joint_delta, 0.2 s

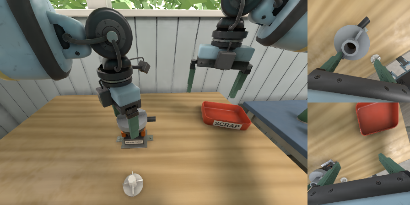R joints 154 42 -91 93 -67 106 -101, 513 -229 188, 1 0 -100, -41 -91 -1, 110. L joints 154 16 -97 93 -63 90 13, 483 28 128, 1 0 -100, -88 -47 -1, 92. Torso joints 271. Base. Camera 242 -14 350, 82 -13 -56, -16 -99 0

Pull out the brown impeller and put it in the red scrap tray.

R501500500499500501499500 L496490532546505503534497
